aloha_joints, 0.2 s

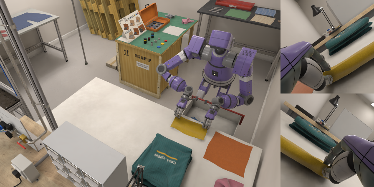R joints 74 44 -91 122 -25 -77 95, 500 -90 834, 54 2 -84, 84 3 54, 0, tips 16 45 121, 22 59 125, 4 57 124, -13 55 122. L joints 23 20 -30 123 -31 -54 48, 493 111 834, 54 1 -84, -84 -2 -55, 0, tips 16 -43 122, 21 -56 125, 4 -55 123, -13 -53 122. Torso joints 413. Base. Camera 1580 289 2067, -62 -42 -67, -55 83 -2
[0.404, 0.356, -0.523, 2.155, -0.544, -0.949, 0.835, 0.00, 0.016, -0.043, 0.122, 0.021, -0.056, 0.125, 0.004, -0.055, 0.123, -0.013, -0.053, 0.122, 1.291, 0.765, -1.591, 2.123, -0.438, -1.350, 1.666, 0.00, 0.016, 0.045, 0.121, 0.022, 0.059, 0.125, 0.004, 0.057, 0.124, -0.013, 0.055, 0.122, 0.413, 0.000, 0.000, 0.000]

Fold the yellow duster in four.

[0.385, 0.357, -0.522, 2.153, -0.559, -0.936, 0.845, 0.00, 0.016, -0.052, 0.118, 0.020, -0.048, 0.121, 0.004, -0.054, 0.123, -0.013, -0.053, 0.122, 1.279, 0.765, -1.595, 2.125, -0.451, -1.354, 1.671, 0.00, 0.016, 0.053, 0.118, 0.021, 0.052, 0.122, 0.004, 0.055, 0.124, -0.013, 0.055, 0.122, 0.413, 0.000, 0.000, 0.000]
